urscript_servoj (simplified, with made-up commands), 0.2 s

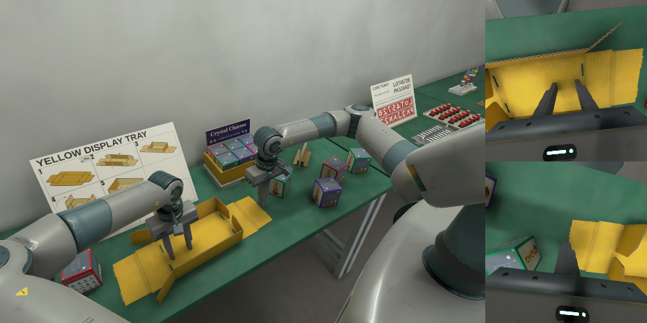R joints 82 46 -85 120 -95 90 -97, 518 -207 828, 0 2 -100, 17 99 2, 0. L joints 98 28 -109 106 -87 73 -113, 568 108 815, 0 0 -100, 16 99 0, 46. Torso joints 607. Base. Camera 114 292 1503, 56 -56 -61, -70 -71 0
right: servoj([1.4326, 0.8051, -1.4909, 2.0887, -1.6609, 1.5768, -1.6951])
right: rq_move(255)
left: servoj([1.7165, 0.4932, -1.9048, 1.8567, -1.5187, 1.2821, -1.9673])
left: rq_move(164)
set_torso([0.607])
set_base([0.000, 0.000, 0.0000])

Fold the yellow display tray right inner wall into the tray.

right: servoj([1.4095, 0.8044, -1.5109, 2.0708, -1.6973, 1.5751, -1.7096])
left: servoj([1.7007, 0.4909, -1.9136, 1.8517, -1.5333, 1.2686, -1.9666])
set_torso([0.606])
